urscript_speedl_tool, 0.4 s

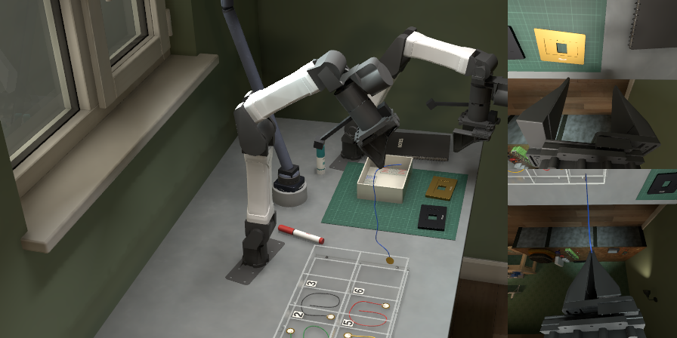R 224 925 1574, 57 80 -18, 15 11 98, 1. L 517 1131 2022, -1 100 3, 48 -2 88, 75. Camera 1253, -3 50 86, 100 6 0

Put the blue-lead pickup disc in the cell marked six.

speedl(in_tool([-0.034, 0.001, 0.026, -0.02, 0.03, 0.11]), a=5) # right
rq_move(254) # right
speedl(in_tool([0.000, 0.000, 0.000, 0.00, 0.00, 0.00]), a=5) # left
rq_move(0) # left
